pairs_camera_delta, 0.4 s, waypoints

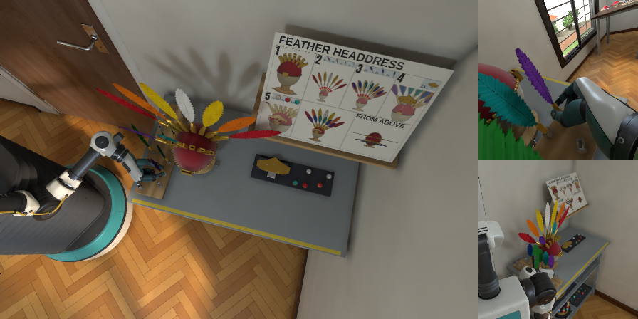R -290 43 1129, 83 5 56, 13 95 -28, 0, tips 15 35 124, 16 57 126, 6 44 71, -10 40 62, -21 39 56. Base. Camera 1171, 1 -28 -96

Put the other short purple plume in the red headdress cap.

position x=+0 y=-1 z=-4 grip=+1 thumb thumb_x=+1 thumb_y=+11 thumb_z=-4 index index_x=+2 index_y=-11 index_z=-4 middle middle_x=+0 middle_y=+0 middle_z=-5 ring ring_x=+0 ring_y=+1 ring_z=-5 little little_x=+0 little_y=+1 little_z=-3 | base forward=+0 left=+0 turn_left=-0.1
